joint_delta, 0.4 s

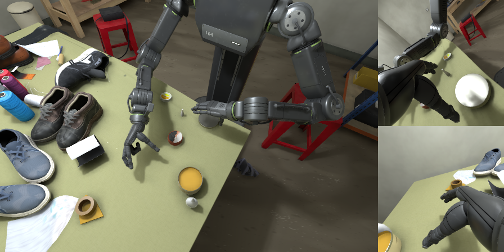R joints 35 18 -42 87 20 -39 86, 637 -5 75, 28 79 -54, 94 -34 0, 81, tips 13 -11 103, 20 89 104, 5 90 105, -9 33 56, -18 33 50. L joints 21 49 -33 124 89 -67 -44, 366 98 80, 0 -24 -97, 0 97 -24, 81, tips 13 11 103, 20 -105 96, 3 -101 103, -13 -110 93, -28 -97 79. Torso joints 596. Camera 774 231 624, -49 -27 -83, -53 85 4

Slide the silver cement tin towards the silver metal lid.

R479458499497441493519500t500500500i500500500m500500500r500500500l500500500 L496498472520446495533500t500500500i501496497m500500500r500500500l500499499
